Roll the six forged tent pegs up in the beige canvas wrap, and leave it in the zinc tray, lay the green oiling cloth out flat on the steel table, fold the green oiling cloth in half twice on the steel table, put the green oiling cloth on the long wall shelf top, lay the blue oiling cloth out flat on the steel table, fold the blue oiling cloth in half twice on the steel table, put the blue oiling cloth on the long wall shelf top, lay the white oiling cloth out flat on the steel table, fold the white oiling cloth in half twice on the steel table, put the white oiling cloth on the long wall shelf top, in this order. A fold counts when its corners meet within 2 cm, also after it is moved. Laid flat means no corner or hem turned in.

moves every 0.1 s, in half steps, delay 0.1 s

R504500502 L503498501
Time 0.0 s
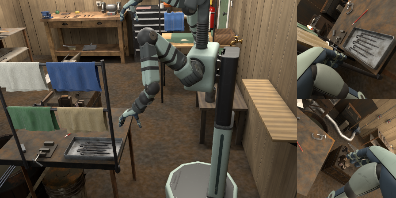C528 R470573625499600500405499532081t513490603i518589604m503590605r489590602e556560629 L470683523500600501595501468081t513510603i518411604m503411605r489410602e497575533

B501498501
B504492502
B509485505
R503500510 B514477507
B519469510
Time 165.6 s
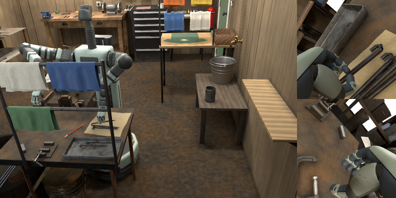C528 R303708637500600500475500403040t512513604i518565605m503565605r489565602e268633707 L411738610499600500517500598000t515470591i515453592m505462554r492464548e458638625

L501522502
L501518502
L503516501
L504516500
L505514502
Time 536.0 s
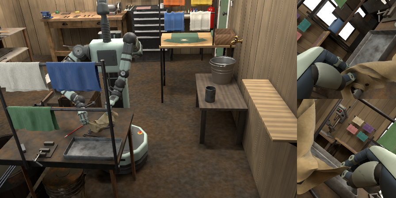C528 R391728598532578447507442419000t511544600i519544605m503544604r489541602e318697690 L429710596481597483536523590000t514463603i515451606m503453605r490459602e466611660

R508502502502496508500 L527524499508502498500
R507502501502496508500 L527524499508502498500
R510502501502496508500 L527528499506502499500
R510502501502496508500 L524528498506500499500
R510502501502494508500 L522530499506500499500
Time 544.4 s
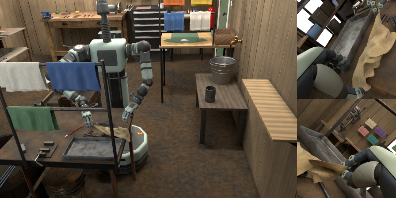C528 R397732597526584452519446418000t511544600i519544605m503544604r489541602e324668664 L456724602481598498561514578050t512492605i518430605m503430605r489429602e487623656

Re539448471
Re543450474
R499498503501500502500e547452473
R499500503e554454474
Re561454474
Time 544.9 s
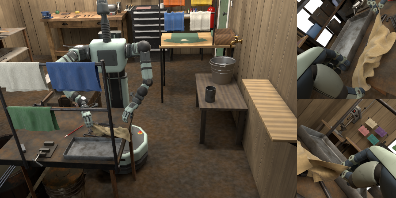C528 R397732597526584452520447418000t511544600i519544605m503544604r489541602e334655656 L456724602481598498561514578050t512492605i518430605m503430605r489429602e487623656

Re547468482
R499498503
hold
hold
hold
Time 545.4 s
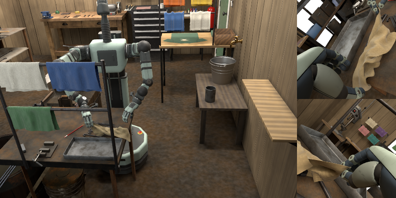C528 R397732597526584452520447418000t511544600i519544605m503544604r489541602e343648653 L456724602481598498561514578050t512492605i518430605m503430605r489429602e487623656

hold
R501496502
R501494502
R501488502
R502484503502500499500
R504480502
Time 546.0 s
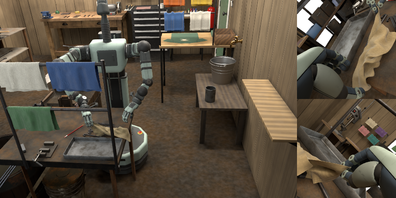C528 R397730597526584453520447417000t511544600i519544605m503544604r489541602e343646653 L456724602481598498561514578050t512492605i518430605m503430605r489429602e487623656

R504476502501502502500
R506476503
R506476503
R505478502502500499500
R505476502502502499500
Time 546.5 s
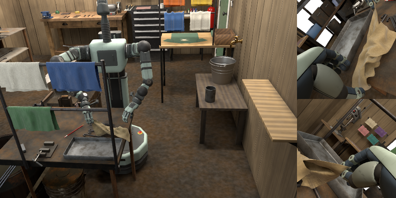C528 R399725597525585453519448417000t511544600i519544605m503544604r489541602e341641654 L456724602481598498561514578050t512492605i518430605m503430605r489429602e487623656

R504476502
R505476504
R505476502501500502500
R506478503503502501500
R506478503
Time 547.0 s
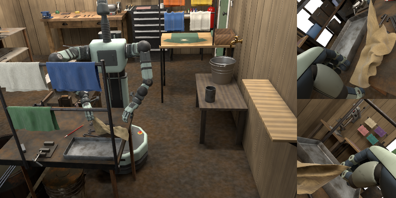C528 R400719597524585454518449416000t511544600i519544605m503544604r489541602e340636655 L456724602481598498561514578050t512492605i518430605m503430605r489429602e487623656

R505478502
R507478501
R508478502501502502500
R508476502
R506476503
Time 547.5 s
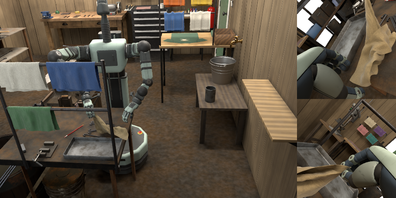C528 R402713597523586454517450415000t511544600i519544605m503544604r489541602e339632656 L456724602481598498561514578050t512492605i518430605m503430605r489429602e487623656

R506478503
R508478502500502500500
R510478501
R510478501
R508478502
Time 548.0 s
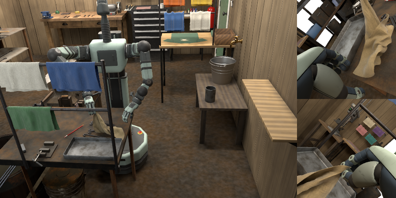C528 R404708597523586454517450415000t511544600i519544605m503544604r489541602e339630657 L456724602481598498561514578050t512492605i518430605m503430605r489429602e487623656

R508478502500502500500
R508478502
R511478503
R511478503500502500500e500500500
R510478501
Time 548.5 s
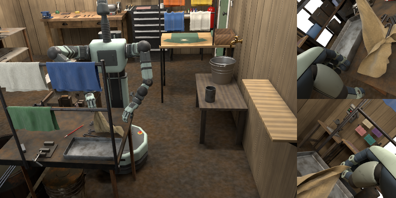C528 R407702597522586454516450415000t511544600i519544605m503544604r489541602e339627657 L456724602481598498561514578050t512492605i518430605m503430605r489429602e487623656

R507480501
R507484501
R506488503
R504492502
hold
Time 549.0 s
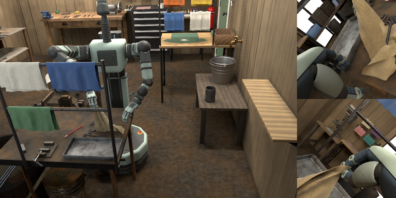C528 R409699597522586454515450415000t511544600i519544605m503544604r489541602e340626658 L456724602481598498561514578050t512492605i518430605m503430605r489429602e487623656

hold
R499498503
hold
hold
hold
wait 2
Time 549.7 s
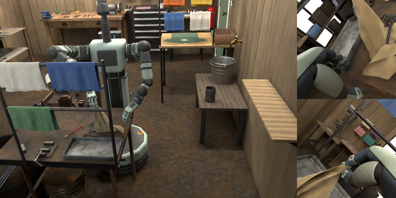C528 R409698597522586454515450415000t511544600i519544605m503544604r489541602e340626658 L456724602481598498561514578050t512492605i518430605m503430605r489429602e487623656

hold
R499496503
R499492503
R501488502497502499500
R501484502
R502480503496500500500
R502476503495500498500
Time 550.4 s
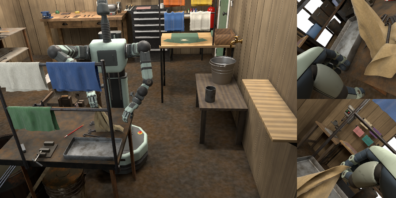C528 R410696597522585452514449415000t511544600i519544605m503544604r489541602e340625658 L456724602481598498561514578050t512492605i518430605m503430605r489429602e487623656

R501476502495500498500
R501476502495500498500
R502476503495500498500
R504476502495500498500
R503476501495500498500
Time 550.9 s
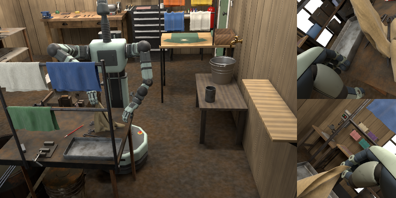C528 R410689597523582448514444418000t511544600i519544605m503544604r489541602e339622659 L456724602481598498561514578050t512492605i518430605m503430605r489429602e487623656

R501476502495500498500
R502476503495500498500
R502478503496500500500
R501478502494500501500
R501476502493500499500
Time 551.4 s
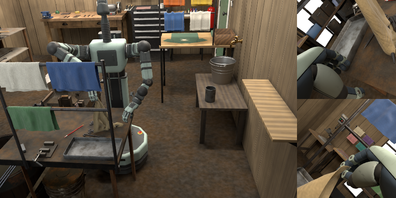C528 R411684597524580444514441421000t511544600i519544605m503544604r489541602e339620660 L456724602481598498561514578050t512492605i518430605m503430605r489429602e487623656

R502476503495500498500
R502476503496500498500
R501480502496500500500e496500500
R501482502496500500500
R501488502
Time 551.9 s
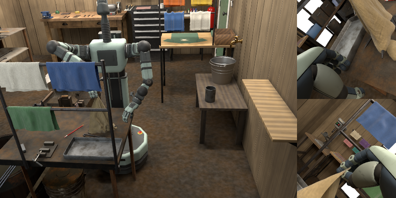C528 R412678597524577440513436424000t511544600i519544605m503544604r489541602e338618661 L456724602481598498561514578050t512492605i518430605m503430605r489429602e487623656

R502492503
hold
R499496503
hold
hold
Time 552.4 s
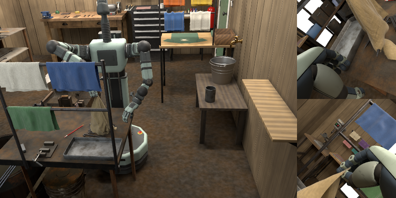C528 R412677597524576440513436424000t511544600i519544605m503544604r489541602e338618661 L456724602480598498561514578050t512492605i518430605m503430605r489429602e487623656

hold
hold
hold
hold
hold
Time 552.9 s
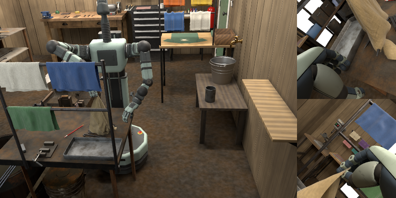C528 R412677597524576440513436424000t511544600i519544605m503544604r489541602e338618662 L456724602481598498561514578050t512492605i518430605m503430605r489429602e487623656

hold
hold
hold
hold
hold
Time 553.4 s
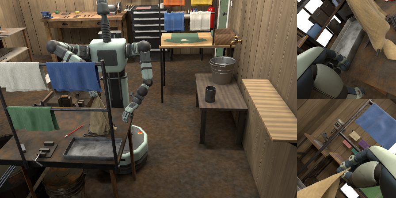C528 R412677597524576440513436424000t511544600i519544605m503544604r489541602e338618662 L456724602481598498561514578050t512492605i518430605m503430605r489429602e487623656

hold
hold
R500496504 L500498504499498503500
R502494503 L502498508498494505500
R502490503 L502500512498490508500
R502488503 L503502517496486514500t500499500r500501500
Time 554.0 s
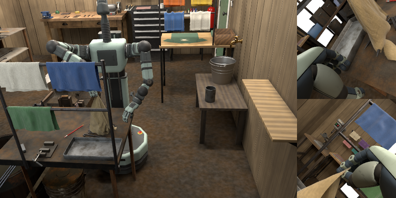C528 R412677597524576440513436424000t511544600i519544605m503544604r489541602e338618662 L456724603478597496559516579050t512492605i518430605m503430605r489429602e489624657

R502484503 L506502522495480516500i500501500m500501500
R504482502 L507502524495478519500m500501500
R504482502 L505502525496478521500t500495500i500503500m500502500
R505482504 L506504527496476521500t500499500i500501500r500501500
R502482503 L506504527496476521500
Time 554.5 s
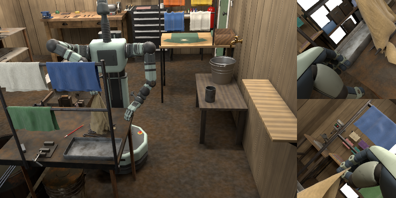C528 R413673597524576440513436424000t511544600i519544605m503544604r489541602e338616662 L457725607465593489542526587047t512490605i518431605m503431605r489430602e496626658

R502482503 L505502525496478521500t500501500i500501500r500501500
R502482503 L503504526496478521500r500501500
R504482502 L504504528496478521500i500501500r500501500
R504482502 L504504528496478521500t500499500m500501500r500501500
R503482505 L503502526496476521500i500501500m500502500r500501500
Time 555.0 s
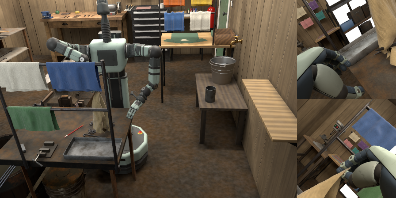C528 R414668597524576440513436424000t511544600i519544605m503544604r489541602e339614663 L459726614450583475514536592045t512489605i518433605m503432605r489431602e508637661

R502482503 L503504526496476521500t500495500i500503500r500501500
R502482503 L503504526496478521500t500499500i500501500r500501500
R502482503 L503504526496478521500r500501500
R502482503 L503502526496478521500t500501500m500501500r500501500e533564525
R502484503 L502502524495480519500r500501500e537562532
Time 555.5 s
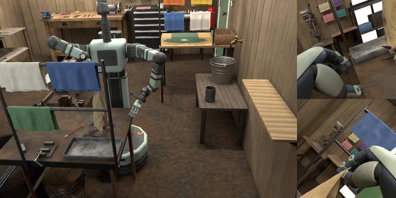C528 R415664598524576440513436424000t511544600i519544605m503544604r489541602e340611664 L460727620442572461486539591041t512487605i518434605m503433605r489433602e515651665

R502486503 L503502521495482516500e528556530
R502490503 L502502515497488511500e516540521
R499494503 L500500509498492505500e512526516
hold
hold
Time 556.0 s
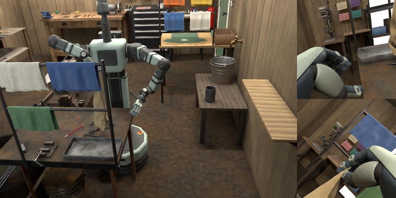C528 R416662598524576440513436424000t511544600i519544605m503544604r489541602e341611665 L461727623440564452471539588041t512488605i518434605m503434605r490433602e520660671

hold
L498500504
hold
R498498504
hold
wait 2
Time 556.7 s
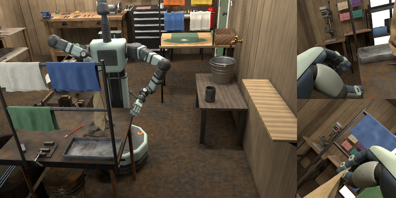C528 R416662598524576440513436424000t511544600i519544605m503544604r489541602e340610665 L461727623440564452471539588041t512488605i518434605m503434605r490433602e520661671

L494500501
L486504499501502497500
L471512498503504494500e492508493
L457518497504506491500e488514491
L443522498505506488500e480520486
L432524497507508484500e475522484
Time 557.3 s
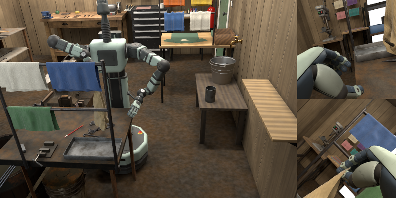C528 R416662598524576440513436424000t511544600i519544605m503544604r489541602e340611665 L454731622442568455476538589041t512488605i518434605m503434605r490433602e517664669

L420526497507510480500e470528483
L412526499506510478500e464532481
L408522499506510478500e461536483
L406514500505510476500e457538485
L408508504504508475500e456542488
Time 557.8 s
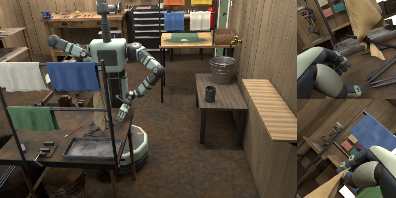C528 R416662598524576440513436424000t511544600i519544605m503544604r489541602e340610665 L434737622451579464489536593041t512488605i518434605m503434605r490433602e510671665

L411502505504508475500e454546492
L417494503504506475500e454546496
L428486502504504475500e453546502
L439482502502502476500e455546505
L450478501503500477500
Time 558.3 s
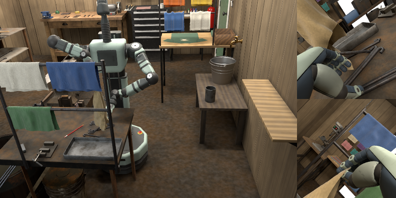C528 R415662598525576440513436424000t511544600i519544605m503544604r489541602e340610665 L410737622472591470503533594041t512488605i518434605m503434605r490433602e495685664

L462476498503498477500
L476476498504498479500
R499498503 L483478498505498481500
L492480498505496484500
L496482498505496488500
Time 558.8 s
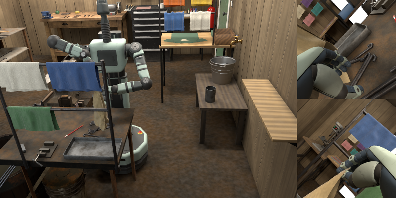C528 R415662598525576440513436424000t511544600i519544605m503544604r489541602e340611665 L403732621490596473508528596041t512488605i518434605m503434605r490433602e485695667

L501486497506498490500
L502490499502498492500
L503494501502498495500
hold
hold
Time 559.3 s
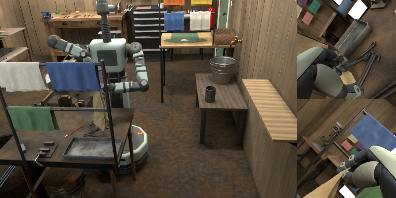C528 R415662598525576440513436424000t511544600i519544605m503544604r489541602e340611665 L404729621498597476507524597041t512488605i518434605m503434605r490433602e482698669

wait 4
L498500501
hold
hold
L501498502
Lt500499500i500501500
L502498499
L501500493m500501500r500501500
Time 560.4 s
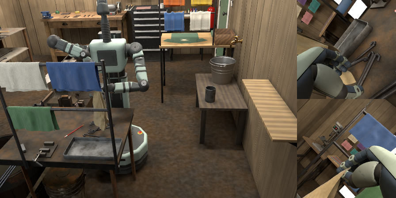C528 R415662598525576440513436424000t511544600i519544605m503544604r489541602e340611665 L403729620498597476507524597041t512487605i517434605m503434605r490433602e482698669

L497500483499498498500
L497502474499496498500i500501500
L498502464499494498500t500497500i500502500m500501500r500501500
L498504460499494498500t500499500i500501500
L500506459499494498500t500497500i500502500m500501500r500504500
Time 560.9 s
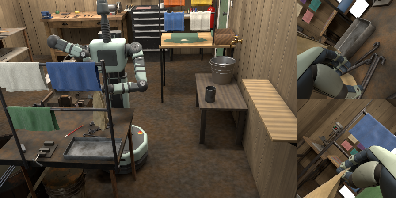C528 R415662598525576440513436424000t511544600i519544605m503544604r489541602e340611665 L403730613500597476504524597038t512486605i517436605m503435605r490435602e478697667

L502506462501492497500t500499500i500501500r500501500
L502508467500492496500
L502508471498494497500i500501500m500501500r500501500
L505510476499494498500t500499500r500501500
L504510482499494498500
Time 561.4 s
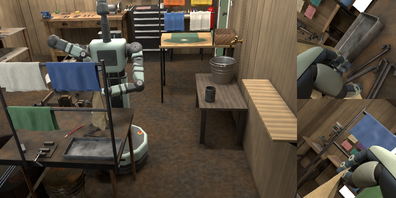C528 R415662598525576440513436424000t511544600i519544605m503544604r489541602e340611665 L403733604505597476500524597035t513484605i517437605m503436605r490436602e473696666

L506512485t500497500i500502500m500501500r500503500
L509514488t500499500i500501500r500501500
L513516490m500501500
L511518491t500499500r500500499
L510518494m500501500r500501500
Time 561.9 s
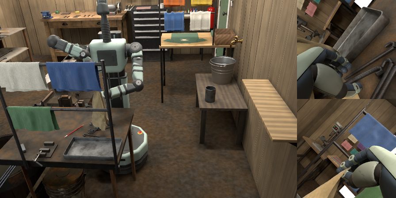C528 R415662598525576440513436424000t511544600i519544605m503544604r489541602e340611665 L405736600506597476497525597032t513483605i517439605m503438605r490438602e472695665

L510516497m500501500
L509510500
L505506502
hold
L501500502r500499500
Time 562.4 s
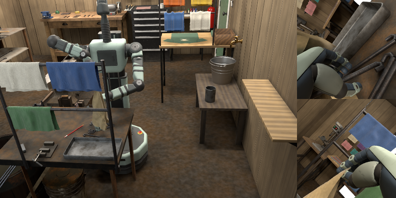C528 R415662598525576440513436424000t511544600i519544605m503544604r489541602e340611665 L407740599506597476497525597031t513482605i517439605m504439605r490439602e473695665

hold
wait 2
Lt500496500i500504500m500503500r500504500
Lt500495500i500505500m500505500r500505500
Lt500495500i500505500m500505500r500505500
Lt500495500i500505500m500505500r500505500
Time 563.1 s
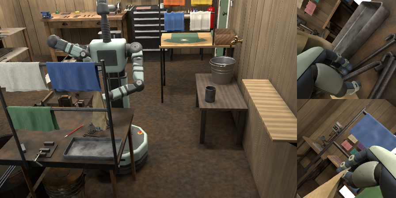C528 R415662598525576440513436424000t511544600i519544605m503544604r489541602e340611665 L407740599506597476497525597022t513478605i517443605m504443605r490443602e473695665

Lt500496500i500505500m500505500r500505500
Lt500495500i500505500m500505500r500505500
Lt500495500i500506500m500505500r500505500
Lt500495500i500506500m500505500r500505500
Lt500495500i500506500m500505500r500506500
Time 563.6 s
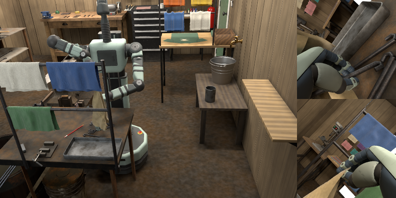C528 R415662598525576440513436424000t511544600i519544605m503544604r489541602e340611665 L407740599506597476497525597007t513471605i517451606m504451605r490451602e473695665

Lt500495500i500506500m500505500r500506500
Lt500499500i500503500m500505500r500506500
Li500501499m500506500r500506500
Li500501498m500506499r500506500
Lt500495499i500502499m500502500
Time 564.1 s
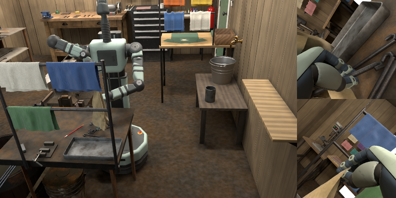C528 R415662598525576440513436424000t511544600i519544605m503544604r489541602e340611665 L407740599506597476497525597001t513471605i517455606m504459605r489460603e473695665

Lt501485495i499512496m500502498
Lt502476490i499517494m500503497
Lt504471485i498521490m501506496
hold
L501498502m500505497
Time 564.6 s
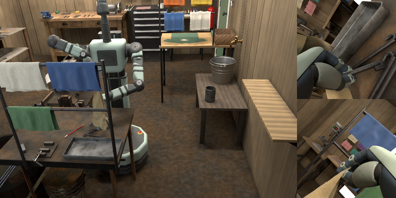C528 R415662598525576440513436424000t511544600i519544605m503544604r489541602e340610665 L407740599506597476497525597000t512464604i517458605m504461604r490462603e473695665

Lt503475487i498518491
hold
hold
hold
hold
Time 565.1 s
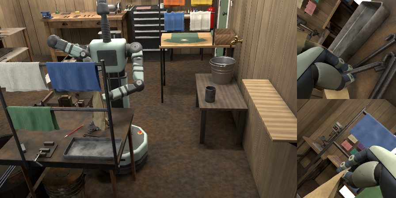C528 R415662598525576440513436424000t511544600i519544605m503544604r489541602e340610665 L407740599506597476497525597000t512463603i518458606m503462603r489462603e473695665

hold
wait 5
R504498502 Lt504475486i498520490
R508498502 Lt504474486
R517498502499496498500
R524498502 Li498520490
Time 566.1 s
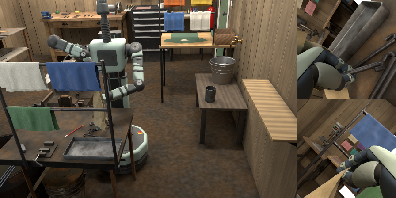C528 R416662598525576440513436424000t511544600i519544605m503544604r489541602e341610665 L407740599506597476497525597000t512463603i518457606m503462603r490462603e474695665

R529498502498494501500
R534498504498494501500
R534498504500494500500
R534498504500492500500 L499498503
R533498502500492500500
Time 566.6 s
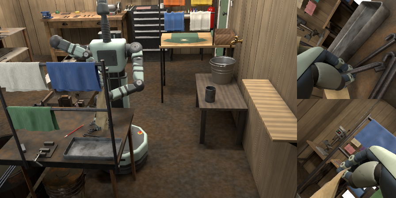C528 R424662598528576441517436425000t511544600i519544605m503544604r489541602e345611663 L407740599506597476497525597000t512463603i518457606m503462603r489462603e473695665

R533498502500494500500
R533498502500494500500 L498496501
R534498504500492500500
R534498504499492498500 L499496503
R534500504500494500500
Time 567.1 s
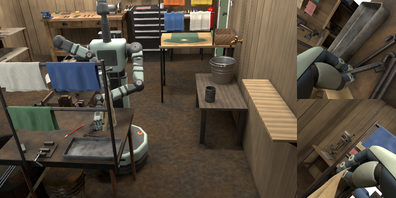C528 R433662598532576443522436427000t511544600i519544605m503544604r489541602e351611662 L407740599506597476497525597000t512463603i518457606m503462603r489462603e473695665

R531498503500494500500 L499498503
R531498503500492500500 L499498503
R531498503500492500500 L497496502
R534498504500492500500e518512492
R534494504499492498500 L497496502
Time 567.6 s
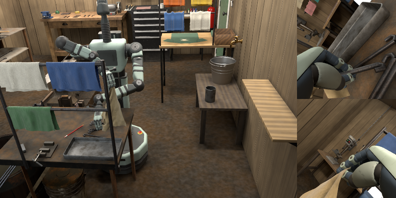C528 R442662598536576446528436428000t511544600i519543605m503544604r489541602e357612660 L406740599506597476497525597000t512463603i518457606m503462603r489462603e473695665

R532496505499492498500
R532494505500492500500 L497496502
R532494505500492500500m501494497 L497496502
R534492504500492500500 L497496502
R531494503500492500500 L497496502
